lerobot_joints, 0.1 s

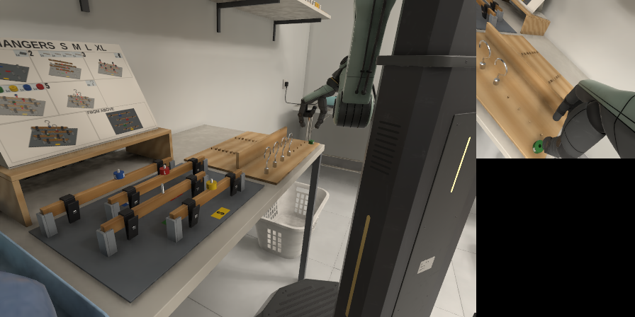R joints 42 4 111 41 -111 -75, 440 -152 98, 1 1 -100, 64 77 1, 21, tips 20 29 149, 20 84 150, 8 52 89, -13 48 80. Torso joints 683. Base. Camera -430 551 346, 86 -37 -36, -39 -92 2
{"j1.pos": 41.6, "j2.pos": 4.2, "j3.pos": 111.1, "j4.pos": 40.9, "j5.pos": -110.7, "j6.pos": -75.1, "grip.pos": 18, "thumb_x.pos": 19.7, "thumb_y.pos": 28.7, "thumb_z.pos": 148.8, "index_x.pos": 20.0, "index_y.pos": 84.4, "index_z.pos": 150.1, "middle_x.pos": 7.6, "middle_y.pos": 52.4, "middle_z.pos": 89.4, "ring_x.pos": -13.5, "ring_y.pos": 48.2, "ring_z.pos": 79.6, "t1.pos": 682.7, "forward.pos": 0.0, "left.pos": 0.0, "turn_left.pos": 0.0}

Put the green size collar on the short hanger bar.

{"j1.pos": 43.1, "j2.pos": 4.9, "j3.pos": 108.4, "j4.pos": 39.4, "j5.pos": -109.8, "j6.pos": -77.3, "grip.pos": 17, "thumb_x.pos": 19.4, "thumb_y.pos": 28.4, "thumb_z.pos": 148.8, "index_x.pos": 19.9, "index_y.pos": 84.6, "index_z.pos": 150.1, "middle_x.pos": 7.4, "middle_y.pos": 52.7, "middle_z.pos": 89.6, "ring_x.pos": -13.7, "ring_y.pos": 48.5, "ring_z.pos": 79.4, "t1.pos": 682.7, "forward.pos": 0.0, "left.pos": 0.0, "turn_left.pos": 0.0}
